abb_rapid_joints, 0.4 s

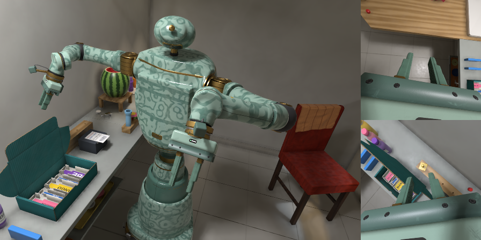R joints 97 87 -84 128 100 -100 -85, 424 -420 360, 45 -18 -87, -37 -93 0, 33. L joints 109 61 -86 102 100 -95 -103, 574 356 463, 61 8 -78, 14 -99 0, 34. Torso joints 383. Base. Camera 965 533 888, -77 -39 -50, -50 86 10
T_ROB_R: MoveAbsJ [97.2,86.9,-84.1,128.3,100.1,-100.1,-85.4], vmax, fine, tool0;
T_ROB_R: g_MoveTo 33.5;
T_ROB_L: MoveAbsJ [109.1,61.4,-85.7,101.7,100.1,-94.8,-102.8], vmax, fine, tool0;
T_ROB_L: g_MoveTo 34.5;
Set_torso [383.2];
Set_base [0.0,0.0,0.0];

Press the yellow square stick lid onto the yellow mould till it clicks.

T_ROB_R: MoveAbsJ [89.6,91.2,-88.6,120.9,90.0,-77.5,-112.7], vmax, fine, tool0;
T_ROB_L: MoveAbsJ [109.1,61.4,-85.7,101.6,100.0,-94.7,-102.9], vmax, fine, tool0;
Set_base [0.1,0.1,0.0];
